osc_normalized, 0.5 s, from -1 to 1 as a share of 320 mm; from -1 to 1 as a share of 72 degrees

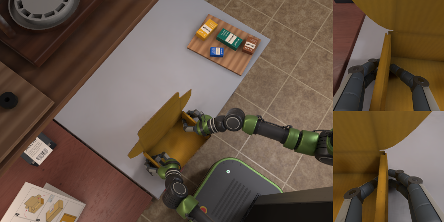R 473 -112 777, 74 -6 -67, -5 -100 4, 5, tips 0 -17 144, 12 6 147, -12 4 145. L 486 125 773, 73 2 -69, -5 -99 -9, 7, tips 0 10 144, 12 -14 146, -12 -14 146. Base. Camera 330 244 1994, 18 -26 -95, -81 -59 0

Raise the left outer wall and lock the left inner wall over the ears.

[-0.007, 0.003, -0.041, -0.016, -0.010, 0.003, 0.99, 0.000, -0.003, 0.000, 0.000, 0.000, 0.000, 0.000, 0.004, 0.000, -0.007, -0.003, -0.043, 0.000, -0.028, -0.006, 1.00, 0.000, -0.007, -0.002, 0.000, -0.012, 0.006, 0.000, -0.009, 0.005, 0.000, 0.000, 0.000]
